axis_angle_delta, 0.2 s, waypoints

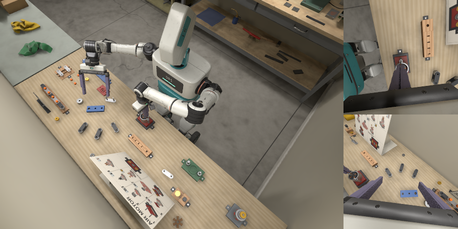R 480 -272 222, 47 34 -82, 58 -81 0, 128. L 353 -5 117, 0 0 -100, 100 -4 0, 2. Base. Camera 700 456 1151, -38 -29 -88, -65 76 3

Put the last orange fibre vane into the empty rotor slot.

right position: 0.0 0.0 0.0
left position: 0.0 -0.1 -1.3; rotation: -0.26 -0.04 -0.97 0.3; gripper: 0.0
base: 0.0 0.0 0.0
